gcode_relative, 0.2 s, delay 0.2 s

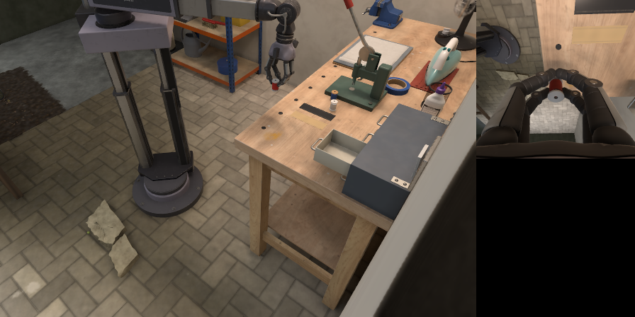R 392 634 163, 10 -10 -99, 71 71 0, 0, tips 18 -6 146, 18 7 146, -18 15 146, -18 -15 146. Camera 1432 405 820, -70 4 -71, 9 100 -3

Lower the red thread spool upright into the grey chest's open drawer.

G91 G1 X13.6 Y4.0 Z-0.1
